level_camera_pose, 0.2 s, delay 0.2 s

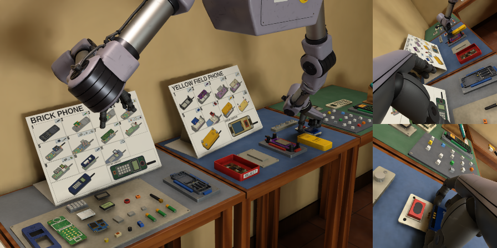R 503 764 1836, -4 100 5, 86 1 51, 28, tips 15 17 109, 24 76 109, 5 44 64, -12 42 57, -28 39 51. L -222 474 1300, 14 98 11, -64 17 -75, 96, tips 15 12 123, 26 -105 124, 5 -106 125, -16 -106 122, -40 -102 103. Base. Camera 767, -1 36 93, 100 3 0
R626691709496600505586501551028t500500500i500500500m500500500r500500500l500500500 L444619575514598511436517425096t500500500i500500500m500500500r500500500l500500500 B500500500

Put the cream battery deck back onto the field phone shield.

R626689709496600505586501551013t501507499i500495499 L444618575
